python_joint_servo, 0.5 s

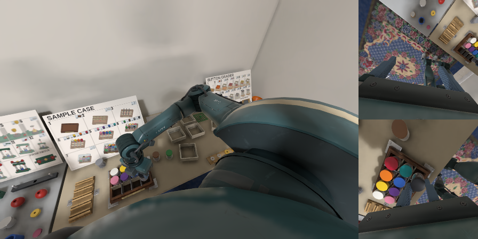R joints 71 34 -100 113 -113 78 -31, 358 -99 879, 0 0 -100, -92 -40 0, 34. L joints -26 115 32 117 111 -83 38, 373 338 1128, 0 0 -100, 0 -100 0, 110. Torso joints 472. Base. Head -45 43. Camera 88 -59 1405, 52 -52 -68, -71 -71 0
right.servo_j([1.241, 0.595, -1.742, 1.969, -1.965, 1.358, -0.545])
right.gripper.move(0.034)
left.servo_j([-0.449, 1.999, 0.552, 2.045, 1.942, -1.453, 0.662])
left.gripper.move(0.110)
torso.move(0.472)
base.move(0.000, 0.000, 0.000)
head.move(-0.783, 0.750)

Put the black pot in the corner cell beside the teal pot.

right.servo_j([1.229, 0.592, -1.750, 1.957, -1.980, 1.345, -0.548])
right.gripper.move(0.000)
